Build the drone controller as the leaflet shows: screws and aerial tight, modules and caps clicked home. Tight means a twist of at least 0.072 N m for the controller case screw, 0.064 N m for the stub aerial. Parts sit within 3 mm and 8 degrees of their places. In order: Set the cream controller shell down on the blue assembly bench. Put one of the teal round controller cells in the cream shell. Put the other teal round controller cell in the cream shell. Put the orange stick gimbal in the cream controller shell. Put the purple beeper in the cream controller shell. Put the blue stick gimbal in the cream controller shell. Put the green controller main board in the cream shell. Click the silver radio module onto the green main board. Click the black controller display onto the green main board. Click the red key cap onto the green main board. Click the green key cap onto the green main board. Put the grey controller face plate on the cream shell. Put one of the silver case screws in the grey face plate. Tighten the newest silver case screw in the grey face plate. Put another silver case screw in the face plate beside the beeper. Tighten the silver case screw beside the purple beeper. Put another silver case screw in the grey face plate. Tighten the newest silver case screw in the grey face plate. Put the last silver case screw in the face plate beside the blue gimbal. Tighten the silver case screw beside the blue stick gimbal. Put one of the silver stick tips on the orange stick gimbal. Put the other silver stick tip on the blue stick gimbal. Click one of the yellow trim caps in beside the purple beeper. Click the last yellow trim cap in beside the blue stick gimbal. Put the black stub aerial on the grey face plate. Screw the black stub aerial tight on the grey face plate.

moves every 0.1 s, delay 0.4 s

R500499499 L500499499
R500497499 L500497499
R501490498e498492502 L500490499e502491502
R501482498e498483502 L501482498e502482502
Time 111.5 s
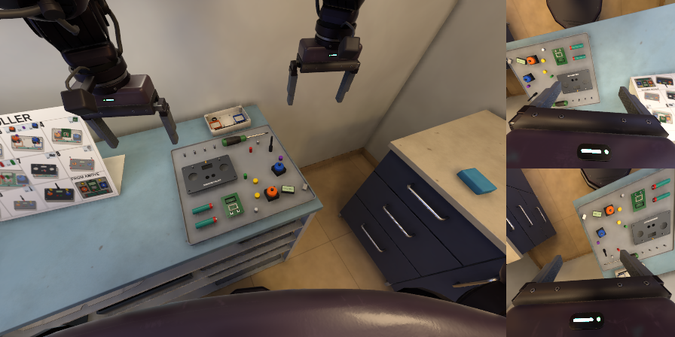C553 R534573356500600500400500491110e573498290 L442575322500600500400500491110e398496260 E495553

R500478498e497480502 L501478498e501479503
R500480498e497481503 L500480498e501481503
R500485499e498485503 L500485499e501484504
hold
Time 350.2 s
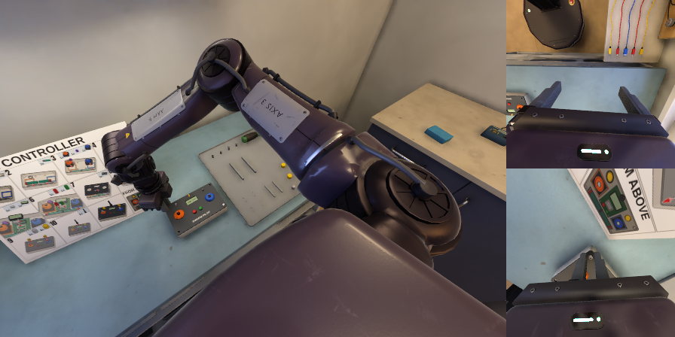C551 R424653329500600500486500599014e488543334 L398608230500600500415500447110e394526158 E454552

R501500500500456500486
R501499499500480500500
hold
hold
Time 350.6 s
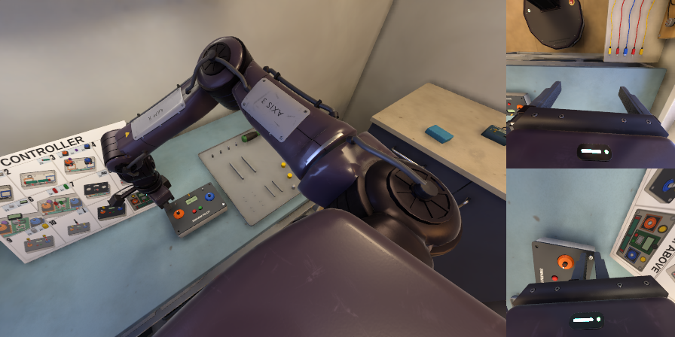C551 R425652329500600500415500553014e488542334 L398607230500600500415500447110e394526158 E454552

hold
hold
hold
hold
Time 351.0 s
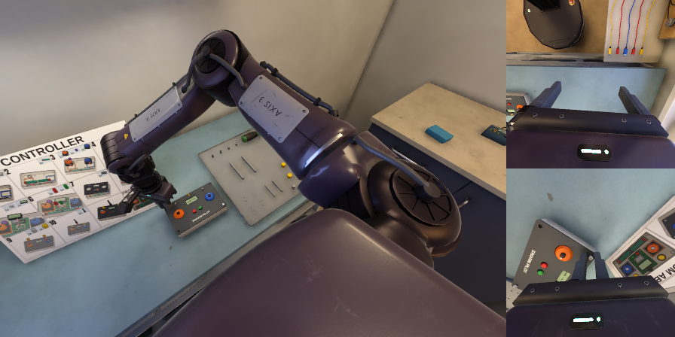C551 R424652329500600500404500526013e487540332 L398607230500600500415500447110e394526158 E454552

R502499501500513500500
R502500501500536500500
R502500500500552500500
R502500500500557500500
R502500500500558500500
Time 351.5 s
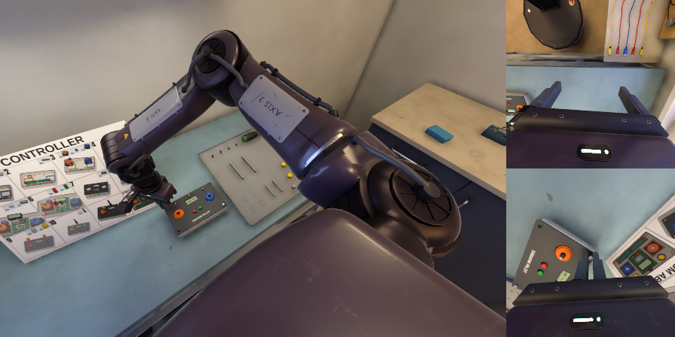C551 R424652329500600500404500529008e487540332 L398607230500600500415500447110e394526158 E454552

R502500500500558500500
R502500499500557501500
R502500499500557501500
R502500499500558500500
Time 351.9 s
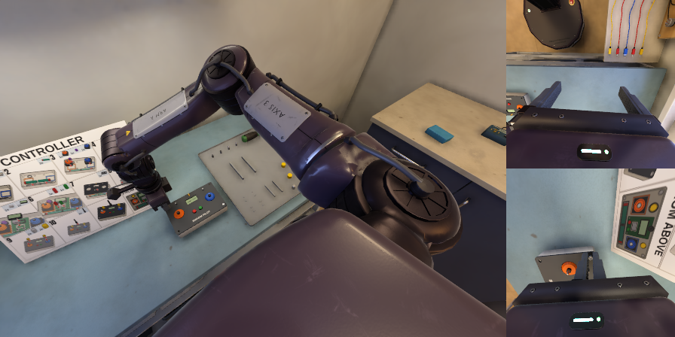C551 R424652329500600500453500588008e490546335 L398607230500600500415500447110e394526158 E454552

R502500499499558500500e501512500
R502500499499557500500e500506499
R502500499500557500500e497502498
R501500499500557500500e498502498
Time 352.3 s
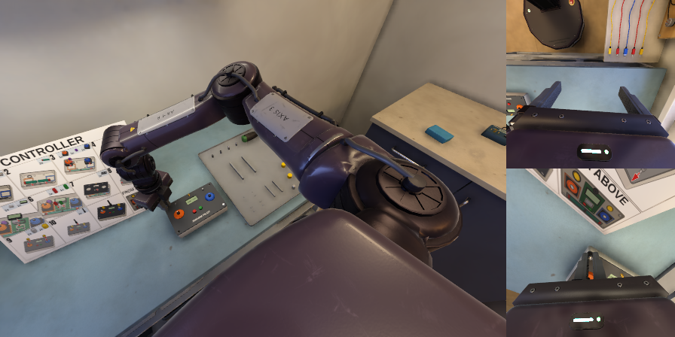C551 R424652329500600500539500592008e492553337 L398607230500600500415500447110e394526158 E454552

R501500499500557500500e498502498
R501500499500558500500e498501498
R501500499500558500500e498501498 Le499495503
R501500499500558500500e496500497
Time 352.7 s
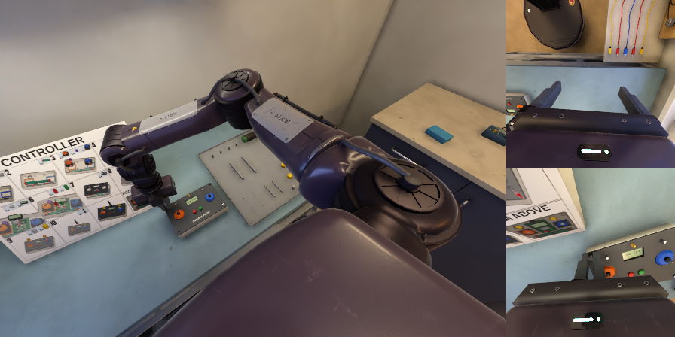C551 R425653329500600500596500528008e493556337 L398607230500600500415500447110e394526158 E454552

R500500499500557501500e496498498
R500500499500557501500e498501499
R500500499500558501500e497502499
R500500500499558501500e500503500
